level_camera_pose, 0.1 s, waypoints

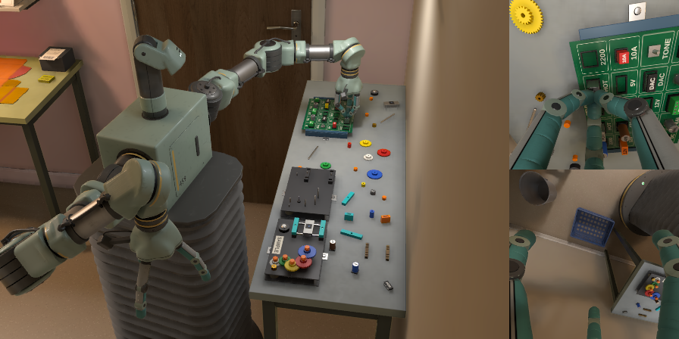R -213 843 806, 0 100 0, 38 0 92, 142, tips 0 -82 147, 71 41 147, -71 41 147. L 285 1104 1846, 0 100 0, -98 0 -19, 0, tips 0 8 147, 6 -4 148, -7 -4 148. Base. Camera 1164, -3 59 81, 100 4 0
R447711451500600500538500592142t500500500i500500500m500500500 L571776712500600500402500481000t500500500i500500500m500500500 B500500500

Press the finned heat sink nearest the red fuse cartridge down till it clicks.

L571779711501600498402500481000t500494497i492505496m507504496
